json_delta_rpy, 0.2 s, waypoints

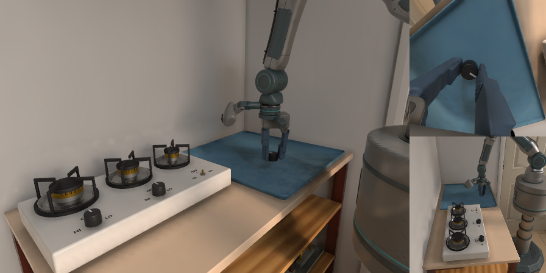R 471 43 67, 1 0 -100, 56 83 0, 32. Base. Camera -118 664 387, 81 -51 -28, -54 -84 -3

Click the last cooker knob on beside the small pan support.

{"arm": {"position": {"x": 8.2, "y": 56.1, "z": 9.3}, "rotation": {"roll": 0.4, "pitch": 0.3, "yaw": -5.2}, "grip": 0.34}, "base": {"forward": -0.1, "left": -0.1, "turn_left": 0.0}}
